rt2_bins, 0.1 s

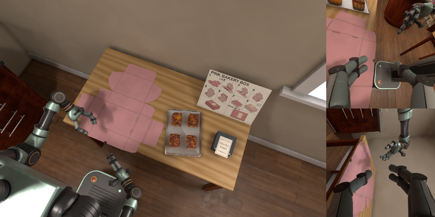R 307 -124 960, 54 84 -6, 4 5 100, 37, tips 0 -28 146, 12 26 146, -12 26 146. L 413 66 972, -23 -70 -68, -94 0 33, 59, tips 0 39 146, 12 -37 147, -12 -37 147. Base. Camera 213 -458 2208, 35 14 -93, 38 -93 1

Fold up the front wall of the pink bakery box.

0 128 128 120 128 128 128 181 128 128 128 128 128 128 128 128 128 128 128 121 128 128 128 135 128 128 128 128 128 128 128 128 128 128 128 128
